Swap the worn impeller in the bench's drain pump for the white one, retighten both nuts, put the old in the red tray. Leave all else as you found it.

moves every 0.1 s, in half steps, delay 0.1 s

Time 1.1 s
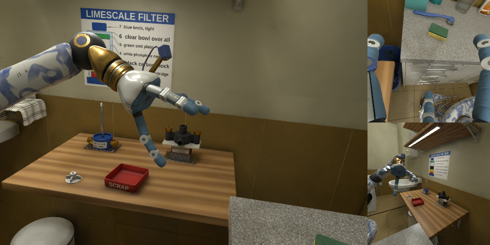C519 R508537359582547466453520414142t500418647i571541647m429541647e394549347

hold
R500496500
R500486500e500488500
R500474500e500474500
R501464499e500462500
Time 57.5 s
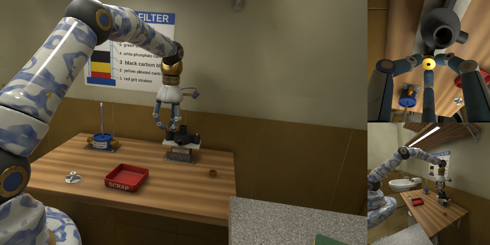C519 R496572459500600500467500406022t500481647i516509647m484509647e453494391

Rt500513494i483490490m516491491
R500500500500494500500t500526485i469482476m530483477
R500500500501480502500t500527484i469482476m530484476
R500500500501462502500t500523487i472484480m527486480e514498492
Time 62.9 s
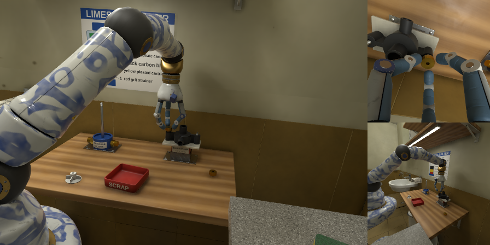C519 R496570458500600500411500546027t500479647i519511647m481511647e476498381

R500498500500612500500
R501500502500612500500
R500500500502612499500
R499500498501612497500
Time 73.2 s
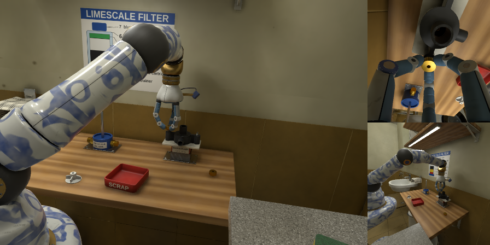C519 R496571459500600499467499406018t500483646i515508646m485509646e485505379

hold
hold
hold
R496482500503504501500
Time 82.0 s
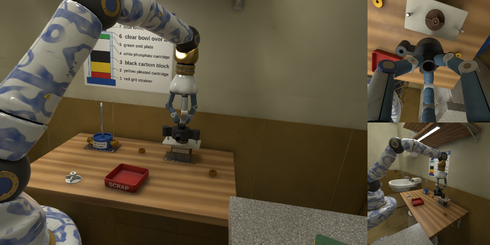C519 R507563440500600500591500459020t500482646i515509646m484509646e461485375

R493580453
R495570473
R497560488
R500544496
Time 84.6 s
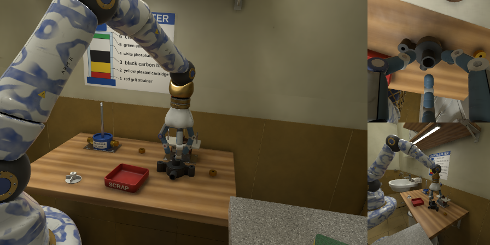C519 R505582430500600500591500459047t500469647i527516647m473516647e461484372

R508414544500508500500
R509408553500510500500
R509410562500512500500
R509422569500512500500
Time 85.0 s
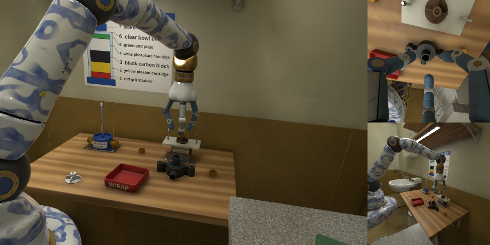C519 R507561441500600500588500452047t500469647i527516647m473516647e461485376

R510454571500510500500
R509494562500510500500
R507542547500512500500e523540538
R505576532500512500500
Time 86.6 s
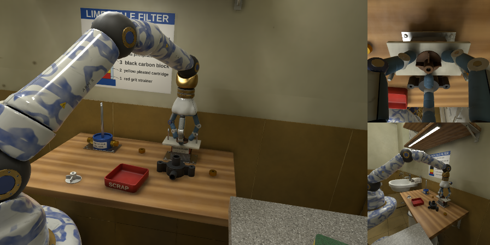C519 R509581457500600500576500435046t500469647i527515647m473516647e467500391

R498498501502522499500t500513500i489494500m511494500
R497500499500520500500t500513500i489494500m502499500
R498500501500514500500t500513500i489493500m499500499
Rt500505498i493496497m509493496
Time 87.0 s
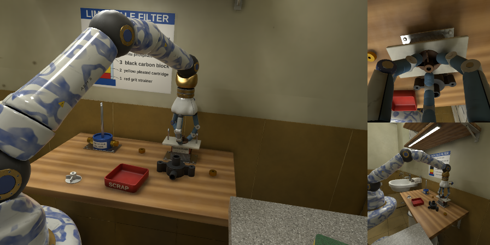C519 R509581457500600501566500425031t500481648i520512648m476515648e466499391

Rt500514492i481488488m523486489
Rt500522485i470482477m534481480
Rt500524484i467481475m533483478
Rm525488483
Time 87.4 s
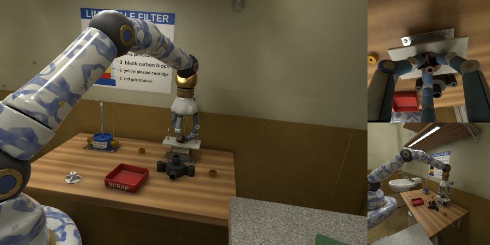C519 R509581457500600501565500424019t500483646i519511648m487505642e465499391

Rm523489484
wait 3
R501498497
R501496497
R501490497
R501484497
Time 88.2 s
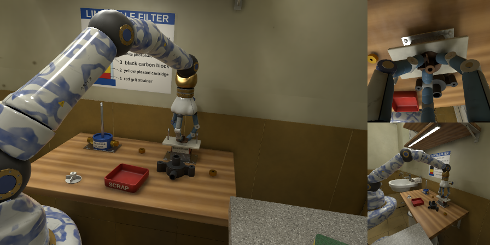C519 R509581457500600501565501424019t500483646i520511648m488504642e465499391

R501478497
R502476499t500517491i476487483m525489483
R502478499
R501478497m525489482
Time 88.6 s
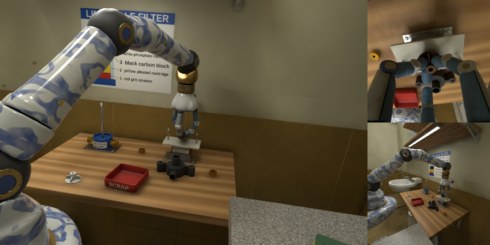C519 R509577457500600501566500425008t500490643i513506644m488503642e465498390

R499480498t500517489i475487482
R499480498
R500496500t500512493i481490488m520492487
Rt500509495i484491491m518493489
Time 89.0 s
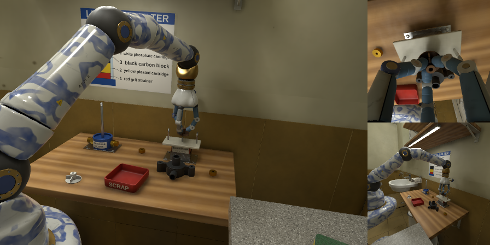C519 R509574457500600501566500425008t500490643i512507645m488503643e465497390

Ri484491490
Rm518492488
R499496498
R492482491
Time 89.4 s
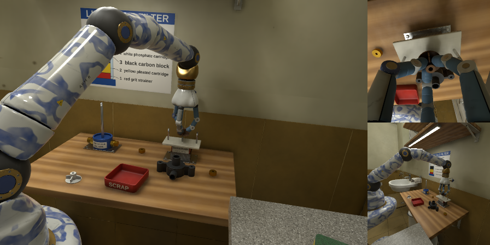C519 R509574457500600501566500425009t500490643i513507645m488503643e465498390

R481470476502502499500
R458468450505506497500
R438476425508506498500t499510494i483493491
R427488411510506497500t499512493i482492489m520491486
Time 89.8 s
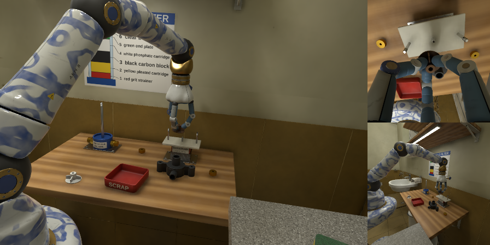C519 R501568447502600504563502423009t500490643i513507645m488503643e457485378

R422498407511506495500t499514492i479490487m522489484
R422508407511506495500t499516490i477488485m525488481
R424514406510508497500t499517489i476487483m526487479
R425522407510508497500t499517489
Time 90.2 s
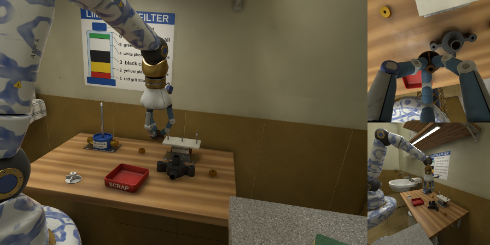C519 R485570427506599513559507420008t500490643i512507645m488503643e442472356

R425528410510506497500t499517489
R431534418508506498500
R440538429506506499500t499517489i476488484
R460536449504504500500t499517489
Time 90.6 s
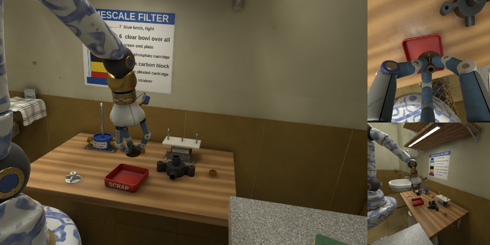C519 R471576411510598520556511418008t500490643i512507645m488503642e434469341

R476530472502504499500t499514491i479489487m524489481
R491520489500502500500t498512493i482491490m522490484
Rt498510494i486493492m520492486
Rt498510494
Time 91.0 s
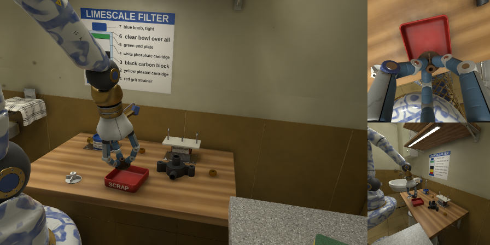C519 R467581406511597521555512417009t500490643i513507645m488503643e431469336

Rt498510495
R500500504498500501500t498510495m520491486
R501506518493502504500t498510494i486493492
R506516534486504508500t498511494
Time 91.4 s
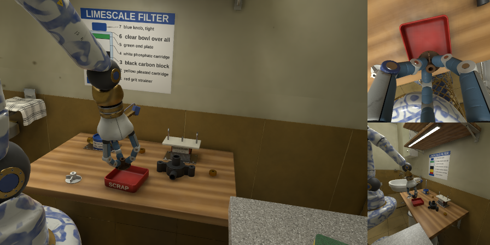C519 R467582407510598519554511416009t500490643i513507645m488503642e432469339

R508528537477506512500t498511494
R508538533472508515500t498510494i486493493m521491485
R506546522479508512500t498510494
R502548511490504506500t498510494
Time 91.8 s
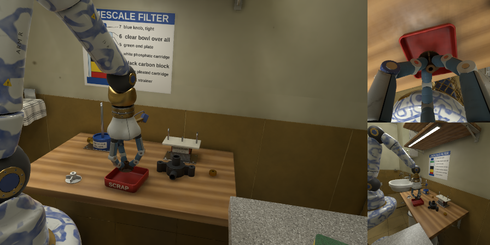C519 R468590414501600502549501413009t500490643i513507645m488503642e441473358

R498540501497502502500t498512493i485493491m522490483
R500530500t498513492i483492490m523489482e518510517
R502516499500500500500t498513492
Rt498513493
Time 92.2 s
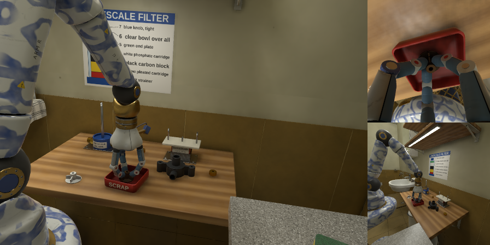C519 R468596414500600500548500412008t500490643i513507645m488503642e445475363

Rt498514492i482492490m525488480
Rt498514492
Rt498511494i487494493m520491486
Rt499504498i495498498m507497496
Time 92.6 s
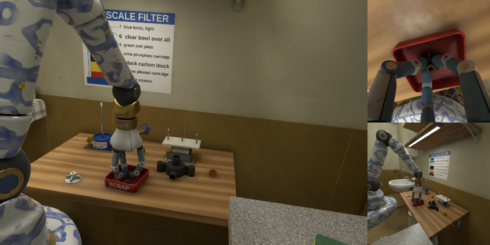C519 R468596414500600500548500412009t500490643i513507645m488503642e445475363

Rt500499500i501500500m499500500
Rt500499500i501501500m499500500
Rt500498500i502501500m499501500
Rt500498500i502501500m499501500
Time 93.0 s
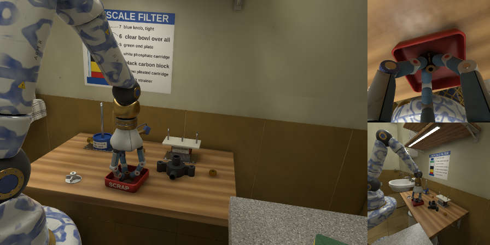C519 R468596414500600500548500412013t500488644i515508646m486504643e445475363

Rt500492500i505504500m495504500
Rt500485502i512508500m487510502
Rt500485503i511507501m488510503
Rt500489502
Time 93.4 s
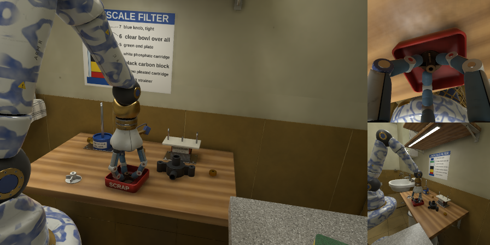C519 R468596414500600500548500412037t500475645i524514646m477511645e445475363

hold
Rt500497500m499502501
hold
hold
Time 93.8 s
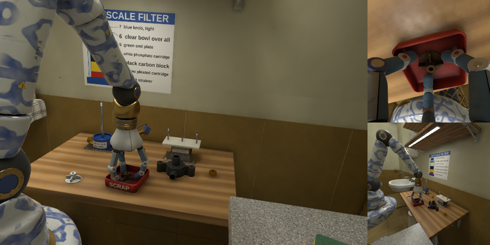C519 R468596414500600500548500412046t500469646i527515646m473515646e445475363

hold
R500498500
R500496500
R500482500
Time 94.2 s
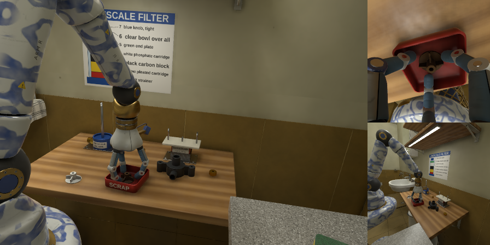C519 R468596414500600500548500412046t500469646i527515646m473515646e445475363

R497466499500498500500
R481448495500492500500
R462440491502484499500
R436448483504474500500
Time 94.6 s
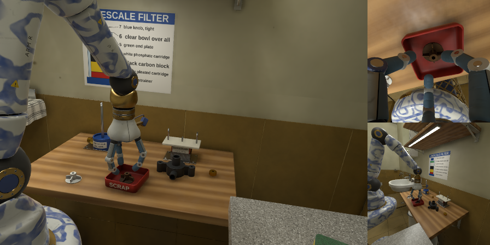C519 R466588413500600500552500415046t500469646i527515646m473515646e442473358

R416464476504466500500
R404482472503462501500
R401496471503460501500
R408506476504462500500
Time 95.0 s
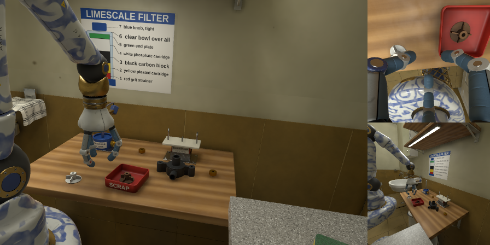C519 R444581407501600504574502433046t500469646i527515646m473515646e431469341

R422510479504466500500
R442510486503474501500
R462506491501482502500
R481504495
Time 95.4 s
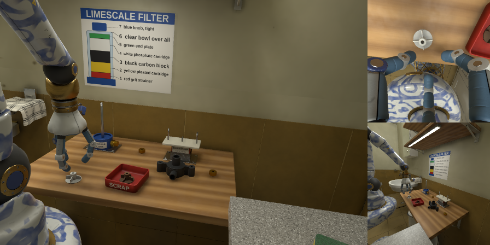C519 R431583404501600507586503450046t500469646i527515646m473515646e429469337

hold
R500500500
hold
R499498503500498500500
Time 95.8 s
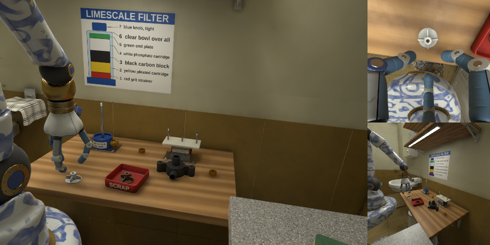C519 R430583404500600507587503450046t500469646i527515646m473515646e429469337

R499492517497494499500
R498490532496488500500
R497518534493480500500
R499550526490474499500
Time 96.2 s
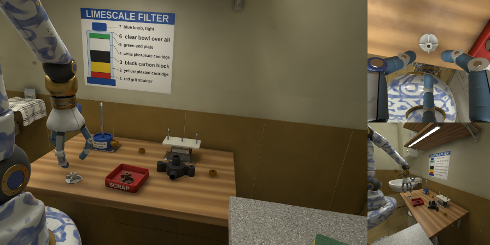C519 R430584409500600503591502458046t500469646i527515646m473515646e430470344

R500562516493474500500
R500558507498478501500
R499544498500486500500
R499530498502492499500
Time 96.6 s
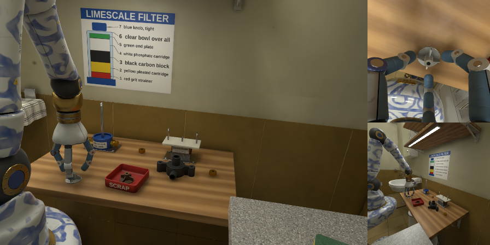C519 R430596411500600499596500473046t500469646i527515646m473515646e434472358

R500516500
hold
hold
hold
Rt500505500i495498500m505497500
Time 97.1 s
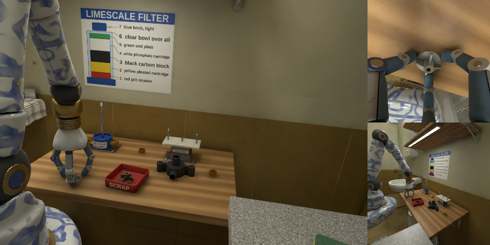C519 R430598411500600500597500475046t500469646i527515646m473515646e434473359

Rt500510500i490495500m509495500
Rt500511500i490494500m510494500
Rt500508500i490494500
Rt500497500i492495500m499500499
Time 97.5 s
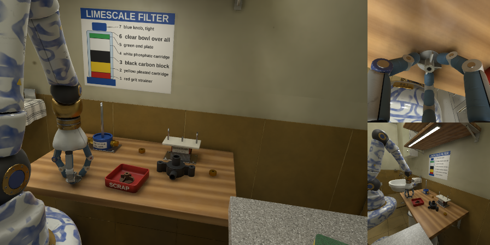C519 R430598411500600500597500475033t500476647i520512648m478514648e434472359

Rt500505498i494497497m507495497
Rt500510496i491495494m512492494
Rt500510497i495497496m510494496
Rt500510497i493495496m512493495
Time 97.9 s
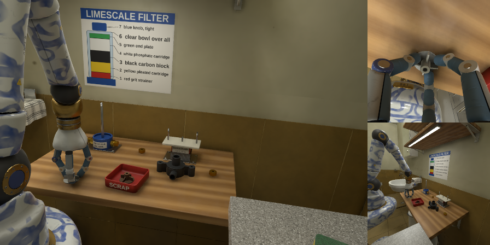C519 R430598411500600500597500475027t500477647i516510646m480512647e434473359

Ri492495496m512492495
hold
hold
R500494500
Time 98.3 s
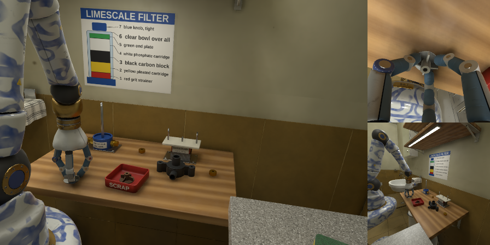C519 R430598411500600500597500475027t500477647i516510646m480512647e434473359

R500486500
R500482500
R500484500
hold
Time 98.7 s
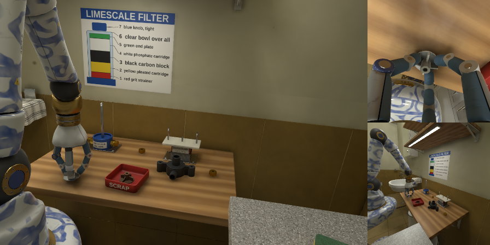C519 R430595411500600500597500475027t500477647i516510646m480512647e433472356

hold
hold
R504480502
R510458505501502502500
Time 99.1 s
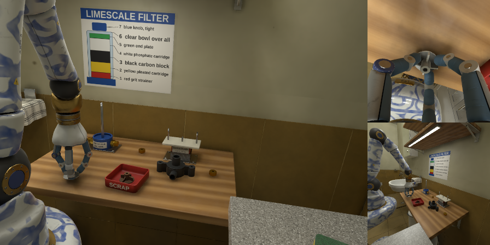C519 R430594411500600500597500475027t500477647i516510646m480512647e433472356

R535444519507504500500
R560438534515508498500
R579440541527512495500t500511496i490494495m513491494
R586448546540514492500t500512495i489493494m515490493
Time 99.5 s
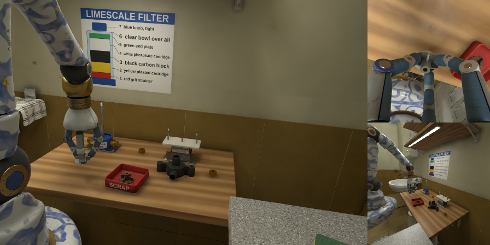C519 R439582416501600509596502471027t500477647i516510646m480512647e432470348

R590454548550514486500t500513495i488492493m516490492
R593460549555514483500
R594462551545514482500
R596466554528516485500
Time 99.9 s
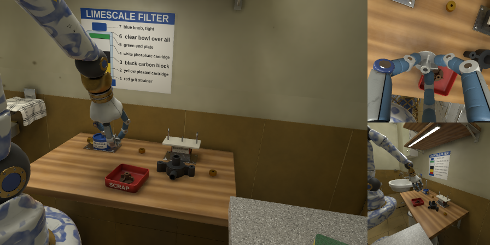C519 R462571429514588545592505461027t500477647i516510646m480512647e431469338

R598470558515516491500
R600472557504516495500
R601476558489516502500
R602482560477514509500
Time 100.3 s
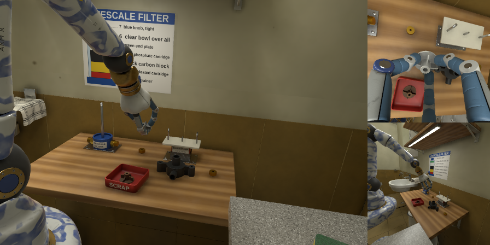C519 R484564441522587545587504450027t500477647i516510646m480512647e438471350

R603488562466514518500t500511495i490493494m514491493
R597496560458516523500t500510496i491494495m513492494e591562627
R587510555456514524500i492494496m512492494
R572524545459514525500t500511496i490494495m513491494
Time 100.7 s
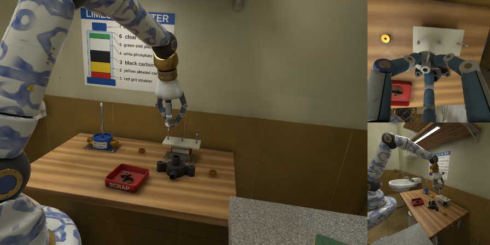C519 R504564453509598515581501441027t500477647i516510646m480512647e456483376

R545538529471510518500t500512495i489493494m515490492
R523546514483506510500t500513495i488492494m516490492
R508536505493502504500t500511495i490493494m514491493
R502528503t500510496i492494495m512492494
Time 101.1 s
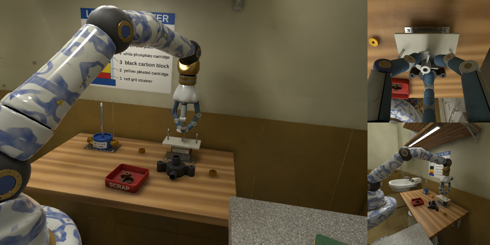C519 R511572456500600499577500437027t500477647i516510646m480512647e466498390

R498516501
hold
R500498500i492494496
hold
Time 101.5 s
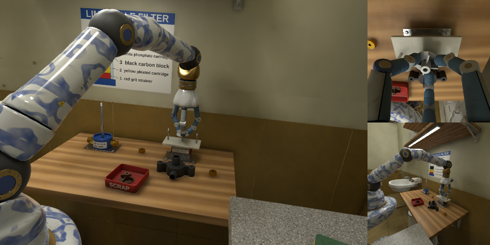C519 R511574456500600500578500437027t500477647i516510646m480513647e466499390

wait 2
R501500502
R499502503
R499504503
R499506503
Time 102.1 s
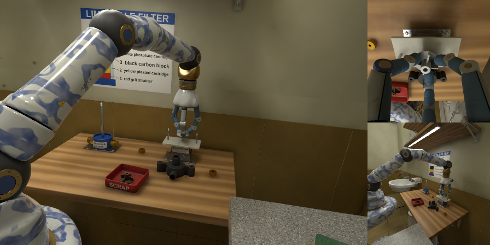C519 R510575457500600500578500437027t500477647i516510646m481513647e466499390

R500510500
R500510500
R500510500
R500510500
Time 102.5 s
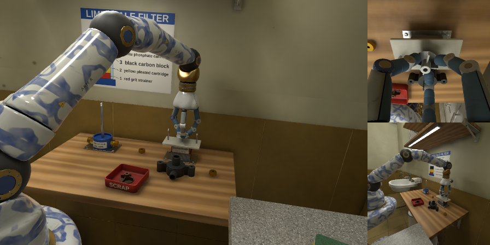C519 R511577457500600500578500437027t500477647i516510646m480513647e466499391

R500510500
R500514500t500511496i490493495m513491493
R500518500t500512495i489493494m515490492
R500522500t500513495i487492493m516489492
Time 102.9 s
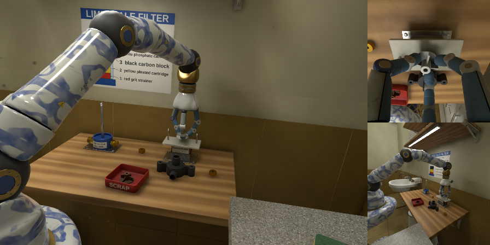C519 R510577457500600500578500437027t500477647i516510646m480513647e466499391

R500526500
R501528502
R501530502
R501530502
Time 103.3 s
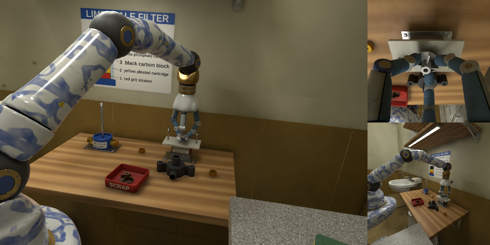C519 R510579457500600500578500437027t500478647i516510646m480513647e466500391

R500530500
R500530500
R500530500
R501530502
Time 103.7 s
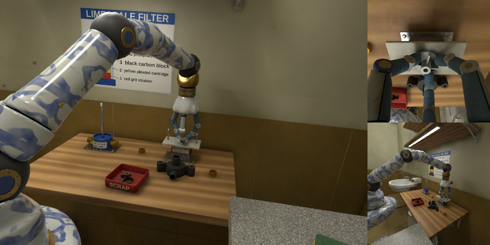C519 R511581457500600500578500437027t500478647i516510646m480513647e466500391

R501532502
R501502502500500500500
hold
hold
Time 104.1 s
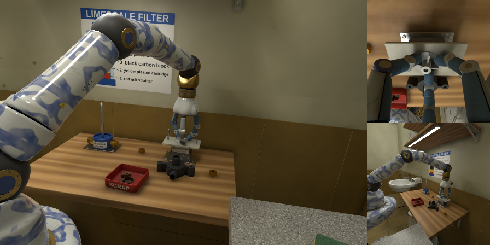C519 R511581457500600500577500437027t500478647i516510646m480513647e466500391

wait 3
R500502500500500500500
Rt500509496i492494495m513492494
Rt500501499i501499499m504497498
Rt500495499i507503500m497501499
Rt500494500i509504501m496501499
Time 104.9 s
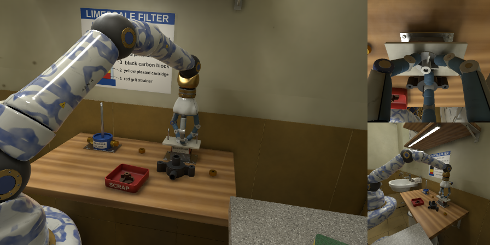C519 R511581457500600500577500437027t500477646i516510646m480513647e466500391

Rt500494500m495502499
Rt500495501m497501500
Rt500498500i501501500
Rt500501500
hold
